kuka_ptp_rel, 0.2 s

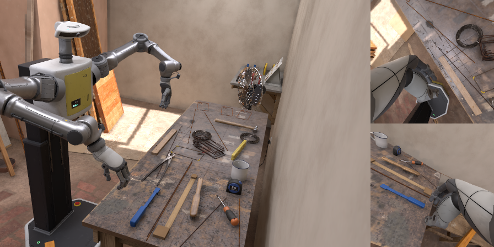R joints 97 97 -110 99 -83 37 -155, 596 -453 191, -4 12 -99, 100 -6 -5, 43, tips 14 21 134, 24 80 136, 6 81 136, -11 81 131. L joints 90 99 -98 113 -75 72 -60, 476 347 201, 2 -64 -77, 3 -77 64, 24, tips 15 -31 134, 25 -70 136, 6 -71 135, -11 -71 131. Torso joints 782. Base. Camera 1070 -1296 865, -24 88 -41, 95 30 9

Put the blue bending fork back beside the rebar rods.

END
